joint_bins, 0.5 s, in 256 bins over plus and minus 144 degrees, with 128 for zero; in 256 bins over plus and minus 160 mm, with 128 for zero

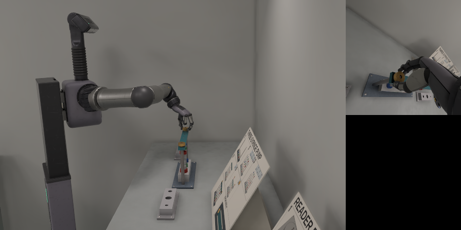R joints 102 63 78 119 -120 -101 112, 473 -249 189, 0 1 -100, 52 -86 -1, 24, tips 12 21 105, 21 57 105, 5 57 105, -8 35 48. Torso joints 805. Base. Camera -210 -1712 604, 38 90 -21, 92 -40 -4

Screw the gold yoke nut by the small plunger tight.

131 143 126 133 130 158 81 94 128 126 128 128 129 128 128 130 128 128 128 131 128 128 128 128
